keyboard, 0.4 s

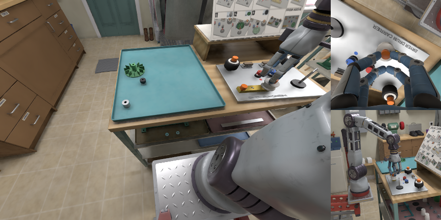R 382 254 334, 0 100 -1, -82 -1 -57, 17, tips 19 -16 146, 18 16 146, -18 7 143, -18 -6 143. Base. Camera 317, 0 81 58, 100 0 0

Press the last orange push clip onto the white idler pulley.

> f2 x16
